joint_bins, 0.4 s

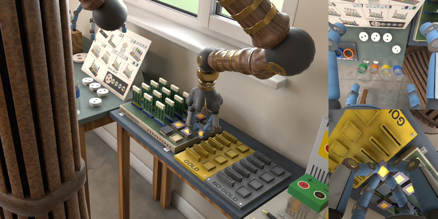R joints 64 53 -125 100 44 -69 -15, 495 -238 53, 0 0 -100, 31 95 0, 26, tips 0 -24 176, 25 -1 178, 0 22 177, -24 -1 178. L joints -47 43 84 111 -44 -107 67, 597 346 297, 3 2 -100, 49 -87 0, 195, tips 0 110 179, 110 0 179, 0 -110 179, -110 0 179. Torso joints 592. Base. Camera -545 -709 791, 74 45 -50, 55 -84 5

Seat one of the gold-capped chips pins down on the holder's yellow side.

134 139 136 101 150 146 91 15 128 127 129 129 128 128 128 129 129 127 128 128 128 128 128 128 128 128 128 255 128 128 128 128 128 128 128 128 128 128 128 128 128 128 128 128
